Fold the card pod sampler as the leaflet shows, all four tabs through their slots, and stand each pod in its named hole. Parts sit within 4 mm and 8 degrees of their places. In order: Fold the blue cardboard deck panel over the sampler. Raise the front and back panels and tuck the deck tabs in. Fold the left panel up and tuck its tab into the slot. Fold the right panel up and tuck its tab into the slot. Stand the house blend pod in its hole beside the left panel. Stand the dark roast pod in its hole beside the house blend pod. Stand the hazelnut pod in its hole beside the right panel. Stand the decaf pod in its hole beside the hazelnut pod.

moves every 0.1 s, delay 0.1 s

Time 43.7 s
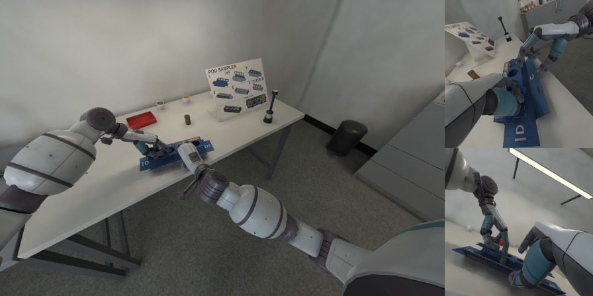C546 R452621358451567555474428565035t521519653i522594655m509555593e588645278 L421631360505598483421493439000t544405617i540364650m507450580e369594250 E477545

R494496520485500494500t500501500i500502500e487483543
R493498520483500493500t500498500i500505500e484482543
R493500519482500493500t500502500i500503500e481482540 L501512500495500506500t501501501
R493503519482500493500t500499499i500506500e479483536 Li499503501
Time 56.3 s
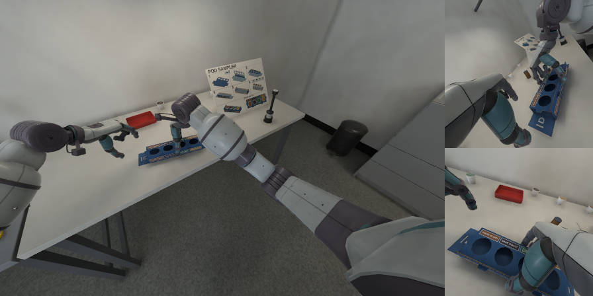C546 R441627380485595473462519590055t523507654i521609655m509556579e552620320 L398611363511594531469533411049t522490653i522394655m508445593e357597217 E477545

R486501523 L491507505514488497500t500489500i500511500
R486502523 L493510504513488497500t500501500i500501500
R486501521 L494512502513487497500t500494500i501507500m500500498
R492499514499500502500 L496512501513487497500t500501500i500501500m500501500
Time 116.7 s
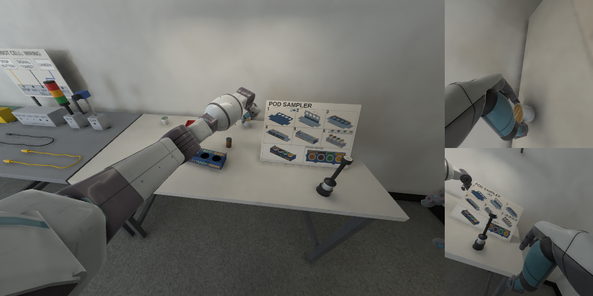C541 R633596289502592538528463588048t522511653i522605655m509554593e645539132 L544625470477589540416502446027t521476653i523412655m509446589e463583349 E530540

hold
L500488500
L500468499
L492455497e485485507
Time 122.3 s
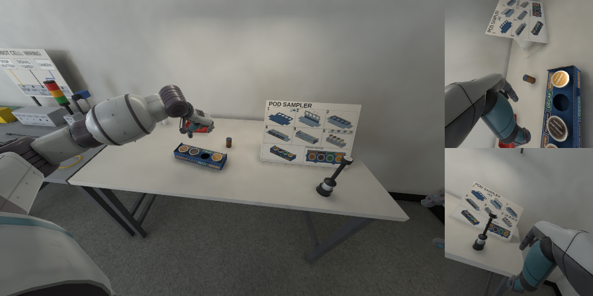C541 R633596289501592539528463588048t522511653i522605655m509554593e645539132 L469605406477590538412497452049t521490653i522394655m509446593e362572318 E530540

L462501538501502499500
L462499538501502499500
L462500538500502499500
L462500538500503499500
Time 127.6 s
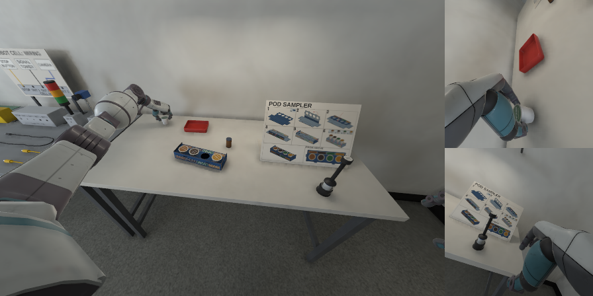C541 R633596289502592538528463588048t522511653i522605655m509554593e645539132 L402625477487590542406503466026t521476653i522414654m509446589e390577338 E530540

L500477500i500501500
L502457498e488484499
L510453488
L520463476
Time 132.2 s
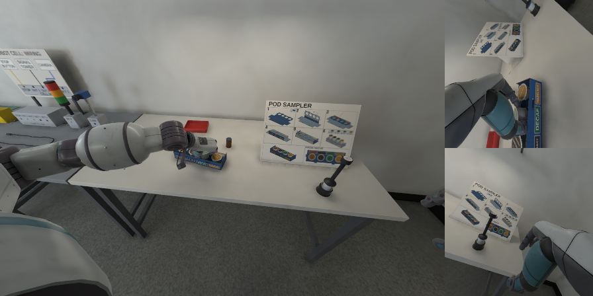C541 R633596289502592538528463588048t522511653i522605655m509554593e645539132 L481623382486586548406504466022t521473653i523415655m509446589e356574310 E530540

L502499501t500502500i500498500
L501494500t500502500
L501486500t500501500i500499500
L499471500t500504500i499497500
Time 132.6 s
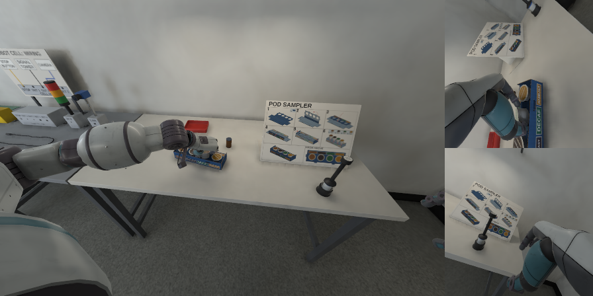C541 R633596289502592538528463588048t522511653i522605655m509554593e645539132 L481620382486586548406504466025t521475653i523414655m509446589e356573311 E530540

L495458501t501507500i499491500m500500501
L482456504t501510500i499488499m500500502
L469464507t500511500i499488499m500500503
L461475508t500511500i500489500
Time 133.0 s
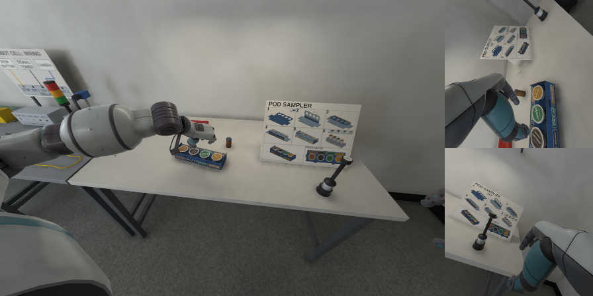C541 R633596289501592538528463588048t522511653i522605655m509554593e645539132 L474604384486586548406504466040t521484653i521402654m509446591e350557309 E530540

L461483508t500511500i500489500e480414478
L459487508t500511500i500489500m500500501e486417474
L454487509t500511500i500489500e489421468
L459488508t500510500i500491500
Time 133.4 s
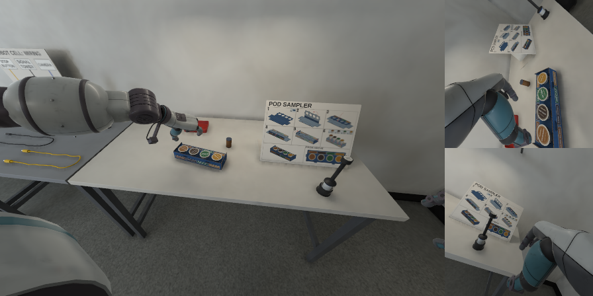C541 R633596289501592539528463588048t522511653i522605655m509554593e645539132 L457597387486586549406504466060t521498653i521388655m509446593e344522298 E530540

L474492505t500505500i500494500
L489497503t500501500
hold
hold
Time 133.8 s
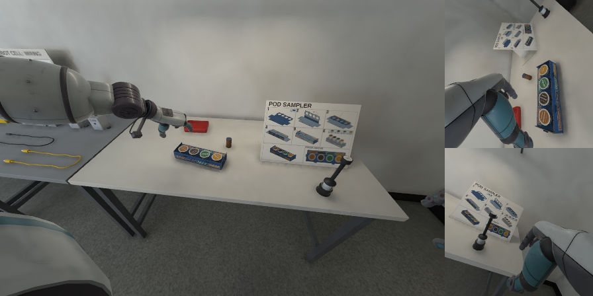C541 R633596289502592538528463588048t522511653i522605655m509554593e645539132 L450595388486587548406504466068t521503653i521382655m509446593e344512293 E530540

hold
L500500499
hold
hold
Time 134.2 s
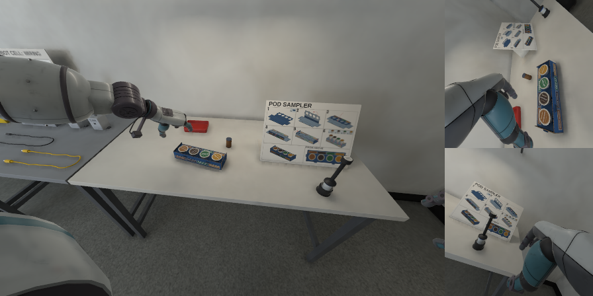C541 R633596289502592538528463588048t522511653i522605655m509554593e645539132 L450595388486587548406504466068t521502653i521382655m509446593e344512294 E530540

L500501500
hold
hold
hold
hold
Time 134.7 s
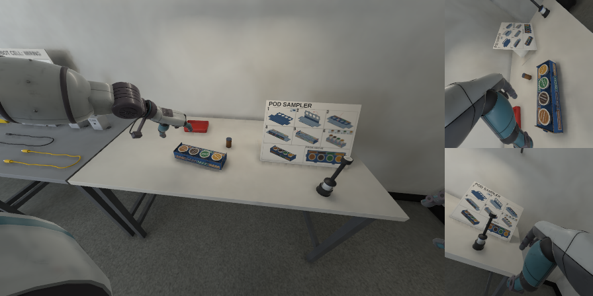C541 R633596289502592538528463588048t522511653i522605655m509554593e645539132 L450595388486587548406504466068t521502653i521382655m509446593e343512294 E530540

hold
hold
hold
hold
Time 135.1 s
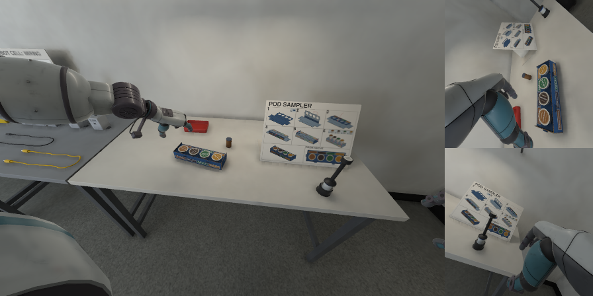C541 R633596289502592538528463588048t522511653i522605655m509554593e645539132 L450595388486587548406504466068t521502653i521382655m509446593e343512294 E530540

hold
hold
hold
hold
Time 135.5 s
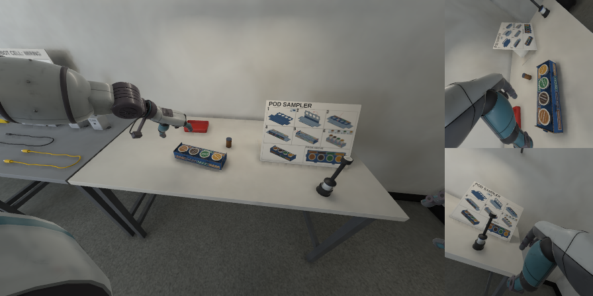C541 R633596289502592538528463588048t522511653i522605655m509554593e645539132 L450595388486587548406504466068t521502653i521382655m509446593e343512294 E530540

done
